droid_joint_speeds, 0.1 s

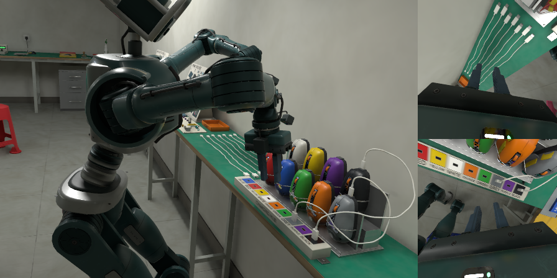R joints 116 41 -112 122 93 -75 26, 410 -148 950, 19 -2 -98, 77 -61 17, 28. L joints 129 48 -114 121 92 -103 16, 413 276 1048, 22 46 -86, -69 -55 -47, 26. Torso joints 346. Base. Camera 210 -1045 1307, 4 96 -28, 100 -2 7

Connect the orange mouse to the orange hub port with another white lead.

[-0.01, 0.00, 0.00, -0.02, 0.00, 0.00, -0.01, 0.75, -0.01, 0.00, -0.01, -0.02, -0.01, 0.00, -0.02, 0.77, 0.000, -0.064, 0.154, 0.48]
